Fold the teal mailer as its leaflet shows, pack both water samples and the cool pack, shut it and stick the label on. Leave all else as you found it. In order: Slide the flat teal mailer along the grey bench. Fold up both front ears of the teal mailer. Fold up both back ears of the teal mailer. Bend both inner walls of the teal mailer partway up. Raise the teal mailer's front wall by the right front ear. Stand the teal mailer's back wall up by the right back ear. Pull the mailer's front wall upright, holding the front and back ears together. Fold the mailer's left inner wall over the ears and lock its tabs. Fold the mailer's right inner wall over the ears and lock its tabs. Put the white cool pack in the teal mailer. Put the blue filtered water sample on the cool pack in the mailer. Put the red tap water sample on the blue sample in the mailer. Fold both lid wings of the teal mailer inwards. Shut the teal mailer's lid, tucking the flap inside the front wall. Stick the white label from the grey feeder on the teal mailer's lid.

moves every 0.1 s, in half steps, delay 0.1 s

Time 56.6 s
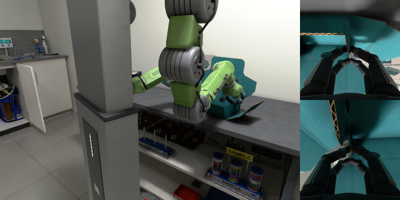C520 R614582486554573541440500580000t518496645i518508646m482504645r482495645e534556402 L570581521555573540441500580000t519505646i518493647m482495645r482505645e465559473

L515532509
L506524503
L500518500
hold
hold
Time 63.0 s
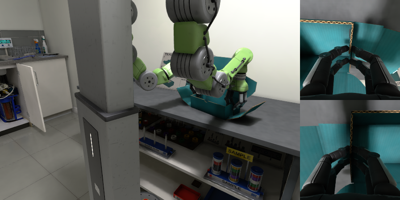C520 R608588479501600500438500579000t519496646i518508646m482507645r482495645e556541424 L573582522522596517438500579005t518509646i518489647m482490646r482506643e494552484

R498514498513498484500 L500432502494500501500r500510503
R498514498516498481500 L494418511486502501500i500497500m500496500r500507503
R498514498514500480500 L487420524480504500500r500504502
R498514498514500478500 L473438548478504500500
R498512498514500480500 L459460568478504500500
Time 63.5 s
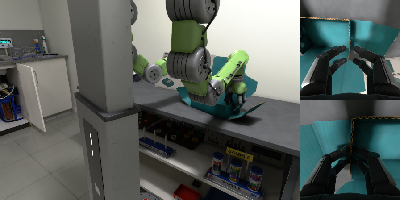C520 R609588479516598512438501578000t519496646i518508646m482507645r482495645e549547418 L571564526522597505440509579018t518517646i518483647m482484646r482516646e499544489

R498512500510500488500 L450480574478504500500
R498510500 L448492576479504502500
L446506573479504502500
Rt499526483i500462473 L445518569480504500500
L443524565480504500500
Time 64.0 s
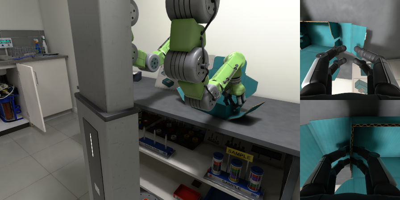C520 R609588480523596518438501579000t519496646i518508646m482507645r482495645e545550414 L557561546521596484442526578018t518517646i518483647m482484646r482516646e496533503

L449520558482504501500
L470512533488502500500
L490504508
Rr500532478
hold
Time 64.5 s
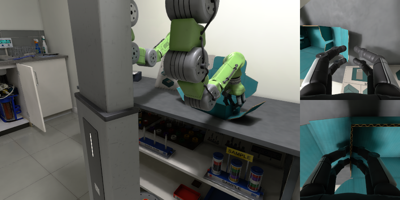C520 R609588480523596517438501579000t519496646i518508646m482507645r482495645e545550414 L548565555521594472444535575018t518517646i518483647m482484646r482516646e494528511

hold
hold
hold
Re498506498 Le497466493
hold
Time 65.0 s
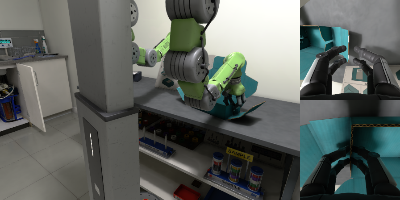C520 R609588480523596517438501579000t519496646i518508646m482507645r482495645e545550414 L548565555521594472444535575018t518517646i518483647m482484646r482516646e494528511

hold
hold
hold
L488522508496500497500
L479544516491500494500
L474554522489498492500
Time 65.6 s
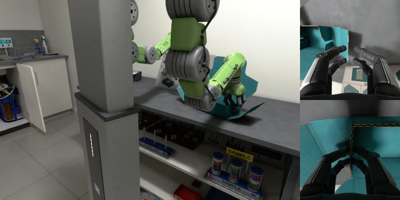C520 R609588480523596518438500579000t519496646i518508646m482507645r482495645e545550414 L547567556521593471444536575018t518517646i518483647m482484646r482516646e492525511

L474556522490498490500
L479574513488500490500
L487588502484500487500t501503501i500497500m500496501r500504501
L499572492486498487500t501509501i500491500m500491501r500509501
L511540482489498492500t500514500i500486500m500486500r500514500
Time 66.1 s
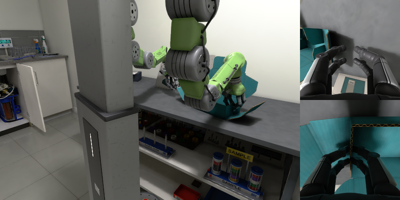C520 R609588480523596518438501579000t519496646i518508646m482507645r482495645e545550414 L542588560531585458449552568020t518518647i518482647m482482647r482518647e489534516

L520500469t500517500i500482500m500483500r500517500
L527466462500500498500t500515500i500484500m500484500r500516500
L534450459500500498500m500489500r500511500
L540448459496500497500
Rt500526483i500462472m500465477r500532479 L546456458
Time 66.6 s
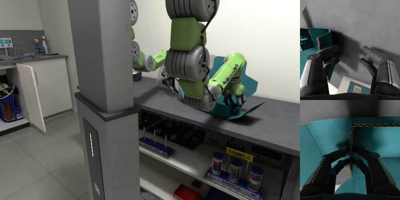C520 R609588480523596518438501579000t519496646i518508646m482507645r482495645e545550414 L548585552534583456450556566060t519538647i518463647m482463647r482537647e489535512

L549468454
L551490452
L554512451496500497500
L551518452
Re498500498 L545514453e515528484
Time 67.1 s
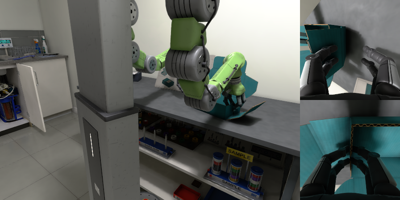C520 R609588480523596518438501579000t519496646i518508646m482507645r482495645e545550414 L561579540535581454451558565063t519540647i518461647m482461647r482540647e493537507

Re496498497 L542504451502500500500i500499500m500499500e514530480
Re496498497 L540492448504500503500e514518478
L540486448507500505500i500498500
L538488446512500510500m500496500
Rr500531480 L533494453518500513500i500494500m500495500
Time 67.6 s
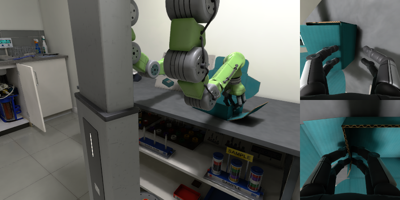C520 R609588480523596517438501579000t518495646i518507645m482507646r482495645e545550414 L573579527534583456450556566060t519540647i518464646m482463646r482540647e497541502

L525502464521500516500m500496500
L514508476523500518500i500496500m500499500
L506512489525500519500
L503514494527500519500i500501501
L501516494527500519500m500501501
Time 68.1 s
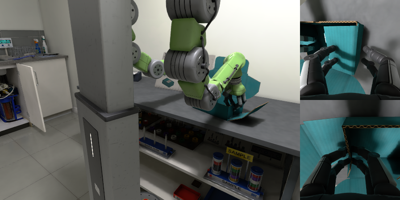C520 R609588479523596517438501579000t518495646i518508645m482507646r482495645e545550414 L578581519518595476443530576066t519540647i518458646m482459646r482540647e504540495

L501516496527500521500
L500520498529500521500t500497500i500503500m500503501r500497500
L498524502527500509500t500495500i500505500m500505500r500495500
L493526503525500494500t500495500i500500499m500500499
L489522506521498487500t500495500i500498500m500498500r500495500
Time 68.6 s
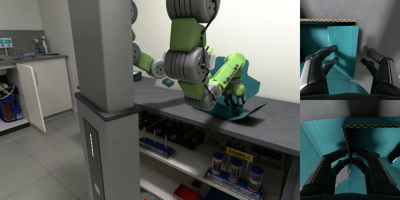C520 R609588479523596517438501579000t518495646i518508645m482507646r482495645e545550414 L578586520505600498440504580061t519537647i518461647m482461647r482538647e506539490

L489516504517500483500t500494500m500497500r500495500
L491510503516500481500t500494499r500495499
L492508501516500479500t500494500r500494500
L492506499516500477500t500494500r500495500
L492504499516500477500t500495500r500495500
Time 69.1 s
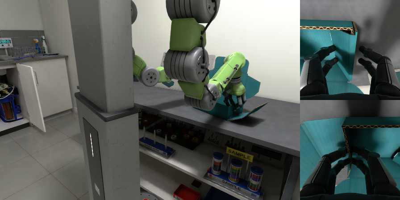C520 R609588479523596517438501579000t518495646i518508645m482507646r482495645e545550414 L576589521520597515440500580055t519529647i518458647m482460647r482530646e494548484

L492504499518500479500t500494500r500495500
L492504501518500479500t500494500i500501500r500495500
L492504501516500479500t500495500i500501500r500495500
L494504501514500480500t500494500i500501500r500495500
L493502503511500484500t500494500i500501500r500495500
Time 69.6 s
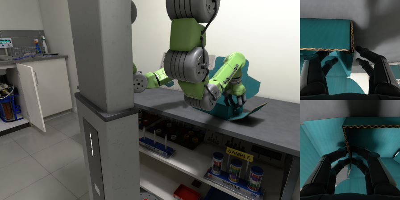C520 R609588479523596517438501579000t518495646i518508645m482507646r482495645e545550414 L575590521539587530440500580047t519520647i518457646m482460647r482523647e480553478

L491500504510500488500t500495500i500501500r500495500
L493500507t500494500i500501500r500495500
L495500507t500495500i500501500r500495500
L492500509t500495500i500501500r500495500
L493500507t500494500i500501500r500495500
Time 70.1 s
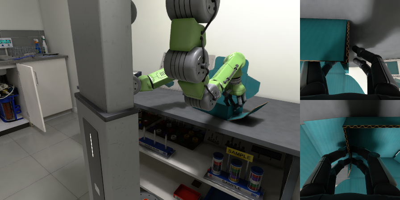C520 R609588479523596517438501579000t518496646i518508645m482507646r482495645e545550414 L574590522547581535440500580042t519511647i518454646m482460647r482516647e473555475

L495500505t500495500i500501500r500495500
L495500505t500496500i500501500r500495500
L497502504r500495500
L498504502i500501501r500495500
L500508498t500499499i500503501m500502500r500498499
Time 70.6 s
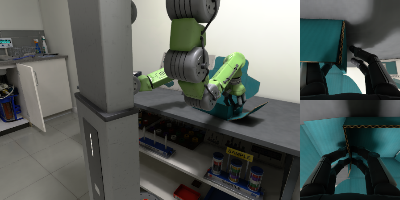C520 R609588479523596518438501579000t518496646i518508645m482507646r482495645e545550414 L573590524547581535440500580039t519505647i518450646m482459647r482509647e473555475

L501514496t500492496i500514500m500513499r500490495
Lt500483491i500530497m500528494r500478487
Rt501527482i499462472m499465476r499530481 Lt500477485i500543490m500540487r500469478
Lt500480486i500538490m500537487r500474481
Li500535490
